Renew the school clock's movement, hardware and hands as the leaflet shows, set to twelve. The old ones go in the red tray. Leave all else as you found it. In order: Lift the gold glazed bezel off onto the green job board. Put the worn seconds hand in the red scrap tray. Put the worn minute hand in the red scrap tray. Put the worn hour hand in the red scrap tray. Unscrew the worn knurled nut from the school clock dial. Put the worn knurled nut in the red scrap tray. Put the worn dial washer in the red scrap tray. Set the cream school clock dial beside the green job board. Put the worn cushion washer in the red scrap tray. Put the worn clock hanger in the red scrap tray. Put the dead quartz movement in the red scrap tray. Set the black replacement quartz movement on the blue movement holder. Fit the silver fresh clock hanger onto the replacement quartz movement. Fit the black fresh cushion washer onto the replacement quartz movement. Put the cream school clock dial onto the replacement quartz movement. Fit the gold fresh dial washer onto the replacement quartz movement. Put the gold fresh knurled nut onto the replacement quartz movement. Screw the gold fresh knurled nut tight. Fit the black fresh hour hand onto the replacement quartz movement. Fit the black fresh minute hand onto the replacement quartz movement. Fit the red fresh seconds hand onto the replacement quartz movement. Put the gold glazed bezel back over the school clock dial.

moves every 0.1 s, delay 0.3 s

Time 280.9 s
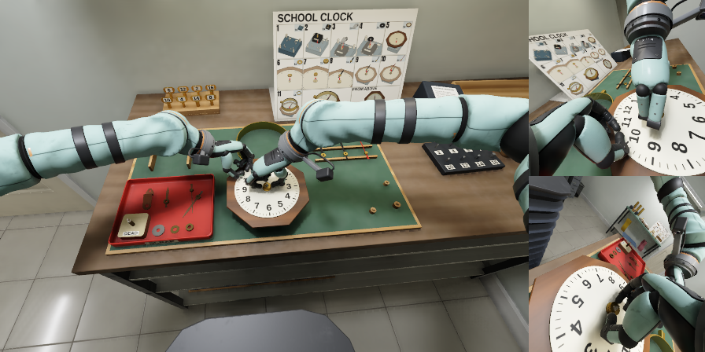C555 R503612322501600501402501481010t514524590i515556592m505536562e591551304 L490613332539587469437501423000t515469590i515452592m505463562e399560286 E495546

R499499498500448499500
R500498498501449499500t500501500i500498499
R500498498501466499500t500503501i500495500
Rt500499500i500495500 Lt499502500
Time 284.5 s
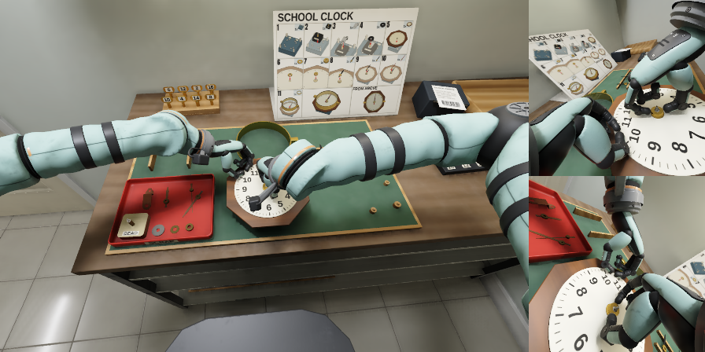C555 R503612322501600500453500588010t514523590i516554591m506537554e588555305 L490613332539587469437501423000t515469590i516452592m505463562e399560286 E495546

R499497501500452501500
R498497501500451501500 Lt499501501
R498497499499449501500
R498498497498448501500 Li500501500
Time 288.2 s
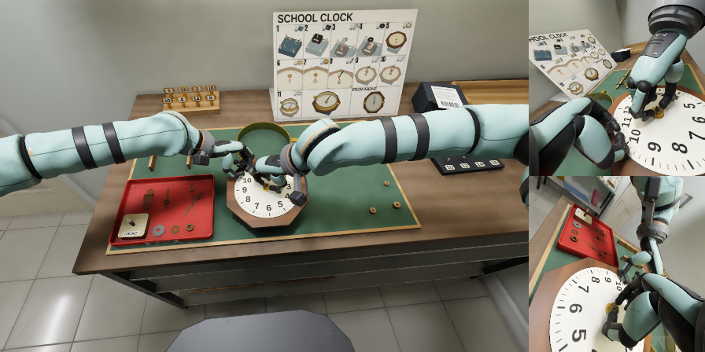C555 R503612322500600499421501562006t515526590i515552591m506537557e594550303 L490613332539587469437501423000t515469591i515452592m505463562e399560286 E495546

R501500499501553500500t499503499
R501500499501538499500t499501500i500498500
R500500500501515499500t500501500i500501500
Rt500499500 Lt499502500
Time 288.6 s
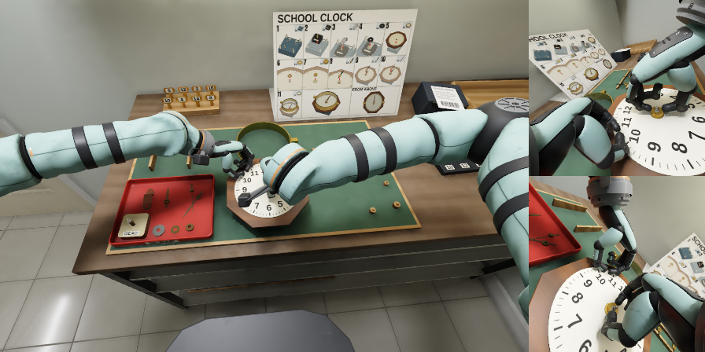C555 R504612322500600500479500598006t516526590i515552591m506537557e582555308 L490613332539587469437501423000t515469591i515452592m505463562e400560286 E495546

R501500499500498500500t501498500i500503500
R501500500500484500500
R500499500500465500500e533509490
R500498500500452500500 Lt499501501i500499500
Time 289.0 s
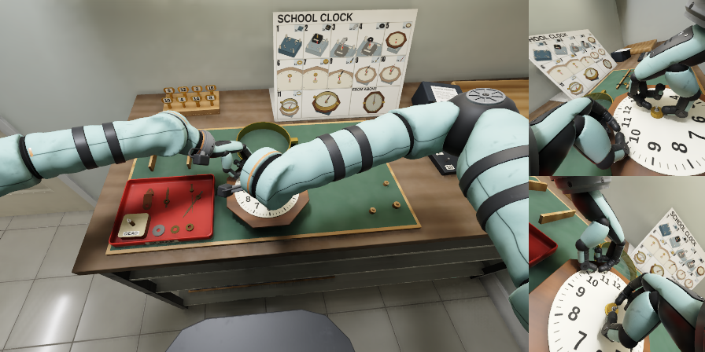C555 R504612322500600501512499599007t515525590i515552591m506537557e573553310 L490613332539587469437501423000t515469590i515452592m505463562e400560286 E495546

R500498500500448500500 Lt499500501
R499498499500447501500
R499498499500447501500t499500500m500500502 Lt500500501
R499498500500448501500m500500503
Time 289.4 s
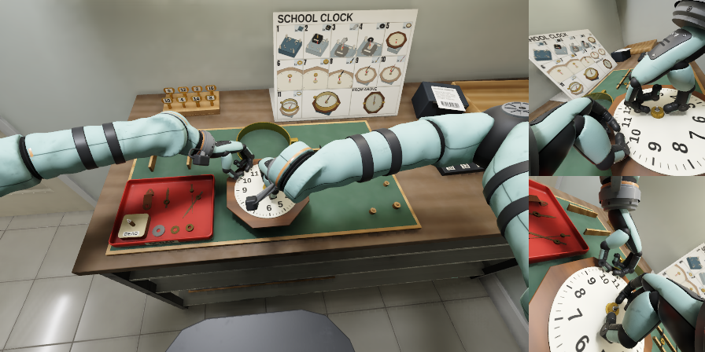C555 R504612322501600500458501591009t516524590i515554591m506537557e585556306 L490613332539587469437501423000t514470590i515452592m505463562e399560286 E495546

R499498500499451502500 Lt500500501
R499498501499453502500
R499497501500451501500m500500501
R499497499500448501500
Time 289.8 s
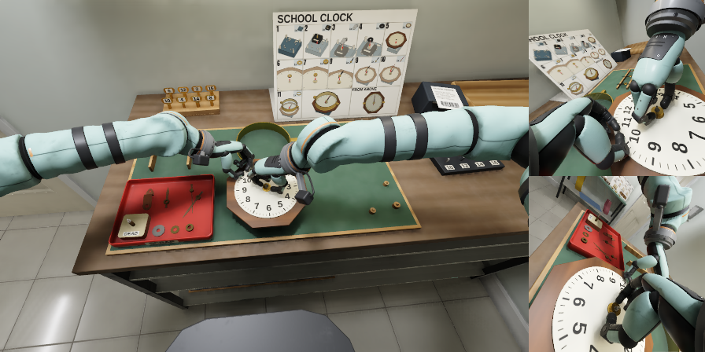C555 R503613322502600500406502534009t515524590i515555591m506536560e595551303 L490613332539587469437501423000t514470590i515452592m505463562e399560286 E495546

R498497497499447501500i500501500m500500501
R498498497498447501500
R499498498499448500500
R499498498500448500500m500500501
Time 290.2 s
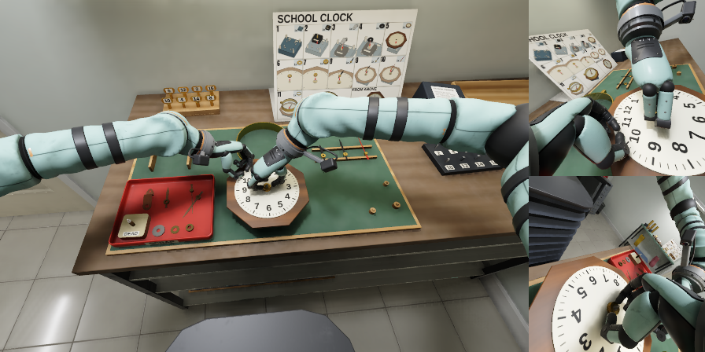C555 R503612322500600501408501460009t515524590i515555591m506536561e590553305 L490613332539587469437501423000t515469591i515452592m505463562e399560286 E495546

R499498497500447500500 Lt500500501
R500498498500458499500t500505500i500496500
R500498499500480499500t499500500
Rt500499500i500496500 Lt499500500
